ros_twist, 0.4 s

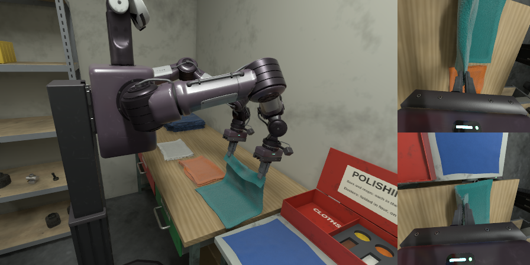R 532 -203 995, -20 0 -98, -98 0 20, 4. L 533 18 995, -19 0 -98, -98 0 19, 4. Base. Camera -36 -736 1441, 43 84 -34, 89 -45 3

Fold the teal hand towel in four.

right_twist: {linear: {x: 0.035, y: 0.002, z: -0.044}, angular: {x: 0.00, y: 0.01, z: 0.00}}
right_gripper: {position: 0.000}
left_twist: {linear: {x: 0.035, y: 0.001, z: -0.045}, angular: {x: 0.00, y: 0.02, z: 0.00}}
left_gripper: {position: 0.000}
cmd_vel: {linear: {x: 0.000, y: 0.000}, angular: {z: 0.000}}
